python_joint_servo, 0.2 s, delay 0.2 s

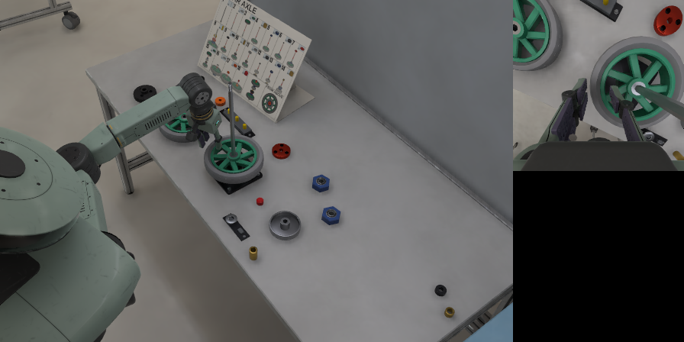R joints -63 87 80 84 100 89 150, 818 221 111, 21 3 -98, 17 -98 0, 38. Torso joints 607. Base. Camera -62 -613 1334, 53 40 -75, 60 -80 0
arm.servo_j([-1.094, 1.526, 1.401, 1.461, 1.740, 1.551, 2.617])
arm.gripper.move(0.038)
torso.move(0.607)
base.move(0.000, 0.000, 0.000)

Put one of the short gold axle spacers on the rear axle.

arm.servo_j([-1.128, 1.544, 1.366, 1.701, 1.715, 1.564, 2.542])
torso.move(0.601)
